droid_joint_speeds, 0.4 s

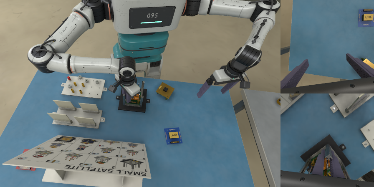R joints 80 43 -88 122 -98 89 141, 363 -148 908, -1 0 -100, -89 -46 0, 16. L joints 109 54 -108 105 100 -85 49, 449 269 989, 0 0 -100, 0 -100 0, 128. Torso joints 387. Base. Camera 734 -222 1603, -48 18 -86, 22 97 8

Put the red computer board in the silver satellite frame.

[0.11, 0.00, 0.02, 0.02, 0.12, 0.04, 0.01, 0.88, -0.01, 0.00, 0.00, 0.00, -0.01, 0.01, 0.00, 0.00, 0.004, 0.000, 0.000, 0.000]
